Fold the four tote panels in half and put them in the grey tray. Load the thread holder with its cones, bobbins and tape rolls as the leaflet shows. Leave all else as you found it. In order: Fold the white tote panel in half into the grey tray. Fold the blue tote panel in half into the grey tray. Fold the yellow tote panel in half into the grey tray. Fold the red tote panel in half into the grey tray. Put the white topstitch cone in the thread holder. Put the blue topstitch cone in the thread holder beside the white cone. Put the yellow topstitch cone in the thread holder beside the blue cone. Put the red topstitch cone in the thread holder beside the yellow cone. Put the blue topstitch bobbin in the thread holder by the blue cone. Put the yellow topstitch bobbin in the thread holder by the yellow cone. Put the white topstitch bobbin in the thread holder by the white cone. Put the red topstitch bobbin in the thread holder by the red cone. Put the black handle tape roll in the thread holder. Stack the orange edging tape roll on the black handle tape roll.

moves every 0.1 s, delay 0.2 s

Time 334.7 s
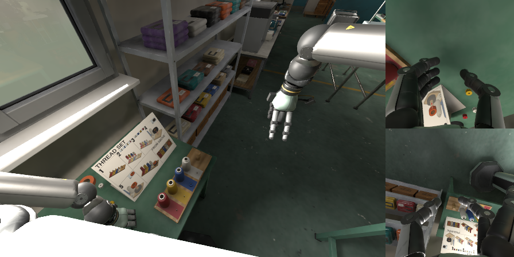C548 R582606357501600503483503401034t500473645i523603629m500525647r477602630e608517286 L418689279500600500406500467040t500530645i523472647m500472646r477473647e359565273

L463508522
L464509522
L466511521
L472514520
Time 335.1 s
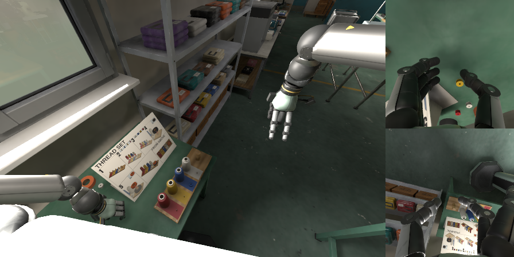C548 R582606357501600503483503401034t500473645i523603629m500525647r477602630e608517286 L402692289500600500406501467040t500530645i523472647m500472646r477473647e357561268

L480516521
L486516519
L492513516
L496509510
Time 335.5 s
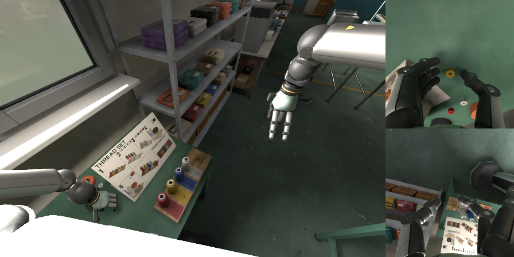C548 R582606357501600503483503401034t500473645i523603629m500525647r477602630e608517286 L391699299501600500406501467040t500530645i523472647m500472646r477473647e359564272

L499503503
hold
hold
hold
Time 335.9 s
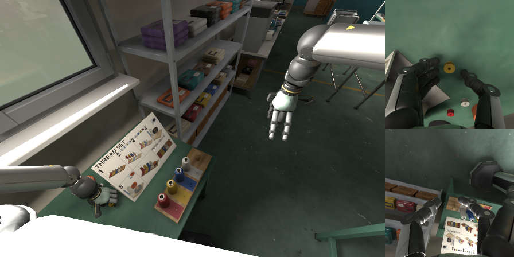C548 R582606356501600503483503401034t500473645i523603629m500525647r477602630e608517286 L389702303500600500406500467040t500530645i523472647m500472646r477473647e360566274

hold
L502499499
hold
hold
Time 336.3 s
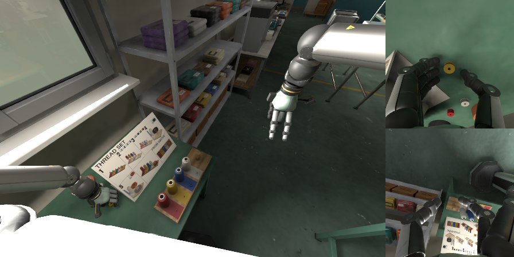C548 R582606357501600503483503401034t500473645i523603629m500525647r477602630e608517286 L389702303500600500406500467040t500530645i523472647m500472646r477473647e360566274

hold
L500500499
L500502499
L500503500
L500503500
L500503499500499500500
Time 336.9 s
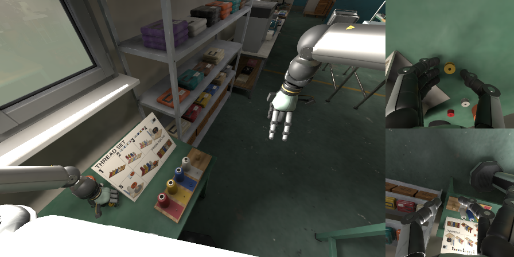C548 R582606357501600503483503401034t500473645i523603629m500525647r477602630e608517286 L389703303500600500406500467040t500530645i523472647m500472646r477473647e360566275

L500503498
L500502499
L500502499
L501503499
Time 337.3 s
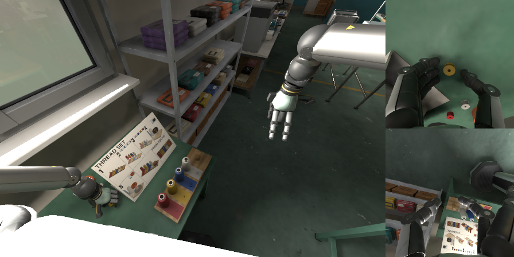C548 R582606357501600503483503401034t500473645i523603629m500525647r477602630e608517286 L389705303500600500406500466040t500530645i523472647m500472646r477473647e361567275

L501503499
L501503499
L501503499
L500502499
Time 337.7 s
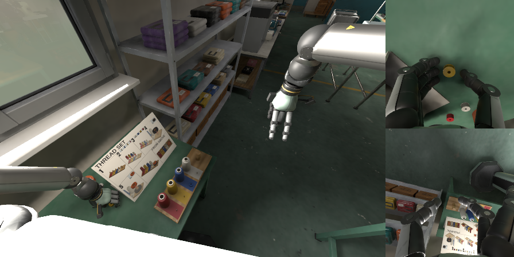C548 R582606357501600503483503401034t500473645i523603629m500525647r477602630e608517286 L389706303500600500406500466040t500530645i523472647m500472646r477473647e361568276

L500499499r500499500
hold
Lr500499500
hold
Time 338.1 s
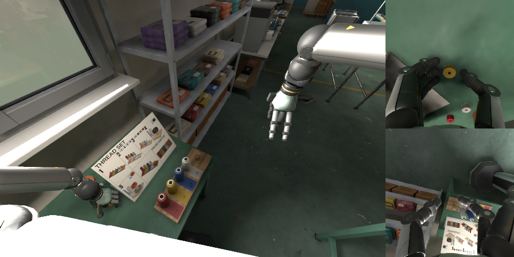C548 R582606357501600503483503401034t500473645i523603629m500525647r477602630e608517286 L389707303500600500406501466040t500530645i523472646m500472646r477473646e361569277

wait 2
Lt500497500i500503500m500503500r500502500
Lt500494500i500506500m500506500r500506500
Lt500490500i500510500m500509500r500510500
Lt500489500i500511500m500511500r500511500
Lt500496500i500501500m500501500r500501500
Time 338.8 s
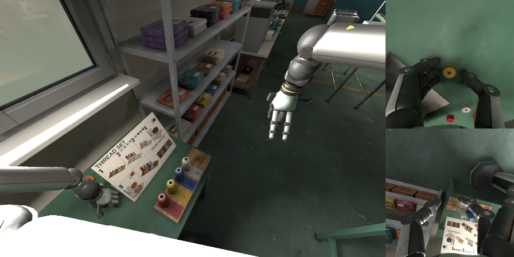C548 R582606357501600503483503401034t500473645i523603629m500525647r477602630e608517286 L389707303500600500406500466034t500527645i523476646m500475646r477475646e361568276

Lt500491498i500504499m500504499r500504499
Lt500485494i500506497m500508497r500506497
Lt500481491i500510496m500512496r500510496
Lt500484493m500513496
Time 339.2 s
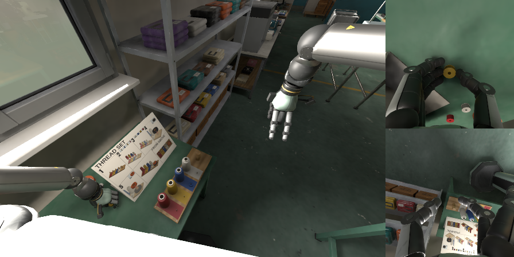C548 R582606357501600503483503401034t500473645i523603629m500525647r477602630e608517286 L389707303500600500406500466022t500519644i523482646m500480646r477481646e361568276

Li500506499m500516495r500506499
L501499499t500488495m500518494
Lm500519494
Lt500488496i500502500m500520494r500502500
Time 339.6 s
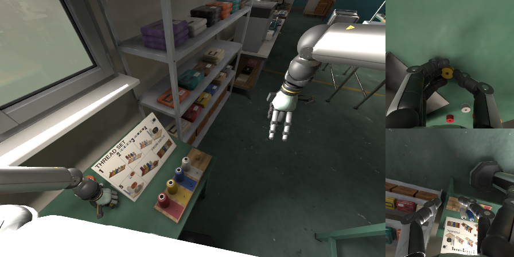C548 R582606357501600503483503401034t500473645i523603629m500525647r477602630e608517286 L389707303500600500406500466018t500514642i523491643m500478647r477490643e361568276

hold
hold
L501493499500501501500
L501485498
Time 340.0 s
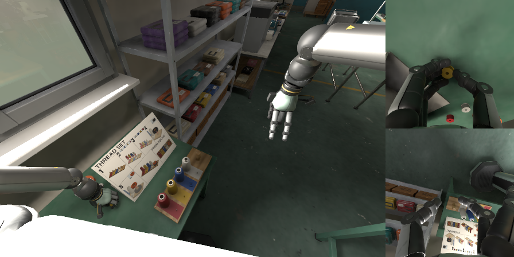C548 R582606357501600503483503401034t500473645i523603629m500525647r477602630e608517286 L389706303500600500406500466018t500514643i523493643m500478647r477493643e361568276

L502479493m500521493
L505477488t500490496
L512477479499500500500t500490497r500500501
L519479472t500491497i500499501m500520494
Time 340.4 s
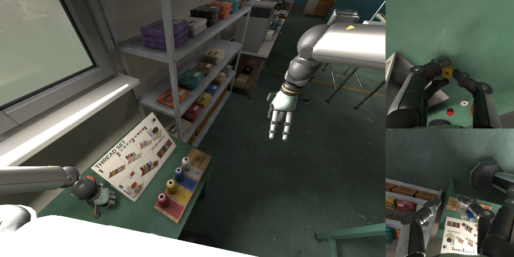C548 R582606356501600503483503401034t500473645i523603629m500525647r477602630e608517286 L390699300500600500406500467019t500514643i523494643m500478647r477493643e359564271

L525484475500500500500r500499501
L529489479m500518494
L531491481t500491497m500515495
L534492481t500492497i500499500m500514495r500499500
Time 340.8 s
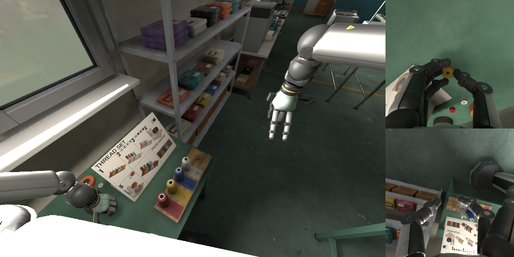C548 R582606357501600503483503401034t500473645i523603629m500525647r477602630e608517287 L399692290500600500406499467019t500515644i523493644m500479648r477492644e357561267

L535494480t500493498r500498501
L534495480t500494498i500498501m500515495
L534494481m500516495
L534495482e510515523
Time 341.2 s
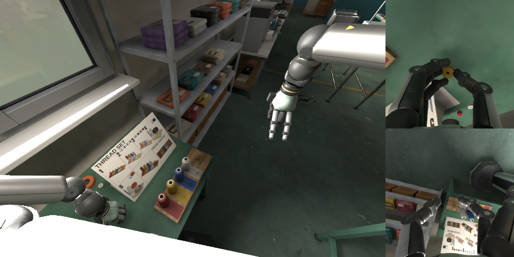C548 R582606357501600503483503401034t500473645i523603629m500525647r477602630e608517286 L414689282500600500406499467019t500516645i523492644m500479647r477491645e359565271

L535496485r500499500
L537496488m500514495
L539496491t500493498
L541496495
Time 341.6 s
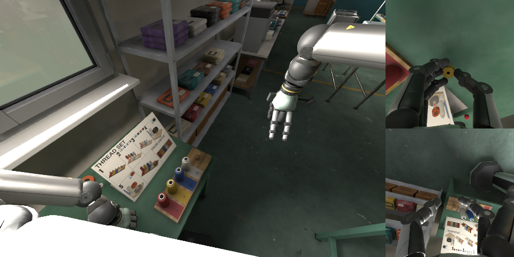C548 R582606357501600503483503401034t500473645i523603629m500525647r477602630e608517286 L430687275500600500406499467019t500517645i523491645m500480647r477490645e365573282

L540496499
L539497502e545524542
L538498504e548520539
L536499506t500493497i500499500m500513496e546517532
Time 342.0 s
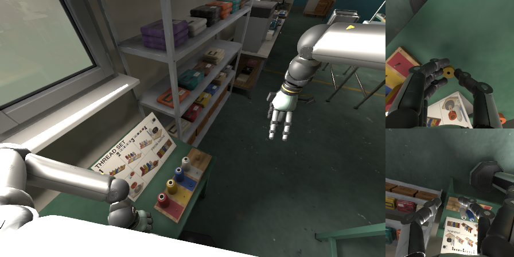C548 R582606357501600503483503401034t500473645i523603629m500525647r477602630e608517286 L447686274500600500405500467019t500517645i523491645m500480647r477490645e381585299

L535500509e543514526
L534500512e541509523
L534500515e539505520
L535501518t500491497i500501500m500514496e537503518
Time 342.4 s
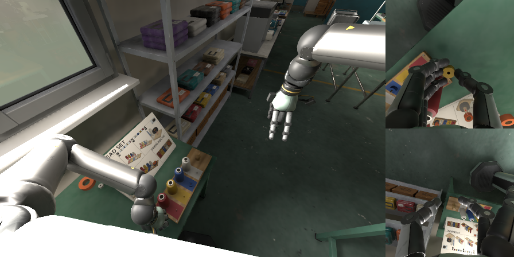C548 R582606356501600503483503401034t500473645i523603629m500525647r477602630e607517286 L462686278499600499406499467019t500518645i523490645m500480647r477490645e400592311

L533502521r500501500e536493521
L530502524t500490497e531488519
L525502527m500515495e521491512
L520503528e514495507
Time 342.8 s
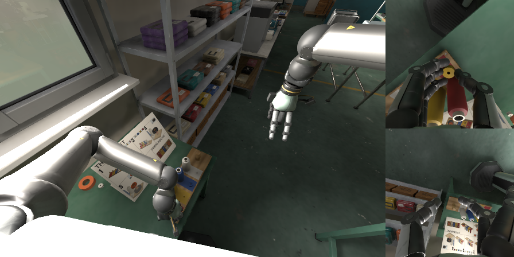C548 R582606356501600503483503401034t500473645i523603629m500525647r477602630e607517286 L477687288499600499406499467019t500517645i523491645m500480647r477490645e416590319

L518506529t500492497m500513496e511497505
L516509530t500493498r500499500e510498503
L513510529i500499500m500512496e509499502
L511510527t500494498
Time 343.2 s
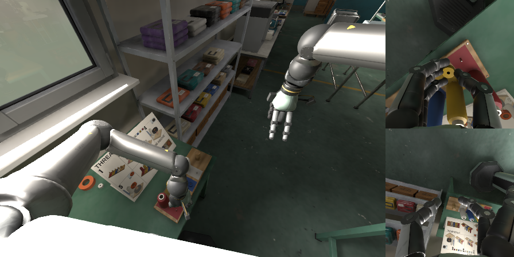C548 R582606356501600503483503401034t500473645i523603629m500525647r477602630e607517286 L486689301499600499406499467019t500517645i523491645m500480648r477490645e422588321

L507509521
L503507514m500513496
L501503507
hold
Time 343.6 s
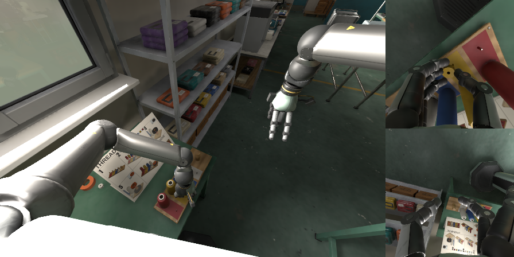C548 R582606356501600503483503401034t500473645i523603629m500525647r477602630e607517286 L489694311499600499406499467020t500517645i523490645m500480648r477490645e425589321

hold
hold
hold
hold
hold
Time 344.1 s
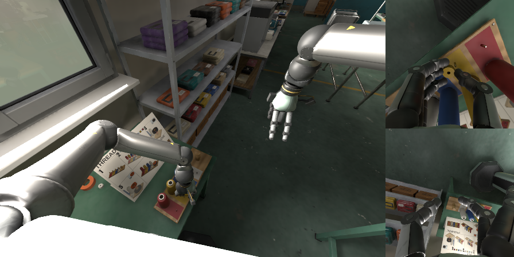C548 R582606356501600503483503401034t500473645i523603629m500525647r477602630e607517286 L489694312499600499406499467019t500518645i523490645m500480648r477490645e425589322

L499500499
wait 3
L496499498
L494500496
L493501495
L493501495
